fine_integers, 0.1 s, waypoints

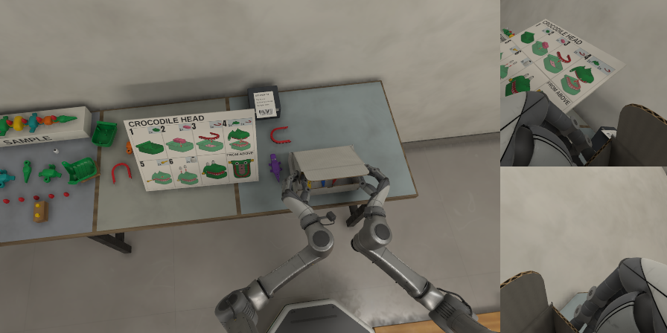R 650 -161 118, 89 34 -29, 39 -91 13, 3, tips 17 41 134, 25 62 137, 7 58 135, -11 59 130. L 652 52 119, 88 -37 -29, -42 -90 -13, 3, tips 17 -44 134, 25 -65 135, 6 -61 134, -11 -64 131. Base. Camera 253 254 1209, 39 -3 -92, -13 -99 -2
64989,-16072,11816,-23471,-6009,-17789,318,1692,4052,13384,2503,6162,13663,658,5817,13523,-1111,5935,13036,65229,5228,11936,23222,-6329,17662,305,1746,-4376,13365,2498,-6482,13527,619,-6120,13394,-1087,-6361,13111,0,0,0

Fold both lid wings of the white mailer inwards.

65368,-16036,12502,-23481,-6064,-17751,506,1691,3967,13422,2514,6184,13542,658,6017,13523,-1111,6117,13037,65550,5178,12616,23215,-6359,17641,497,1746,-4276,13365,2507,-6517,13511,619,-6297,13394,-1086,-6561,13111,-56,7,2
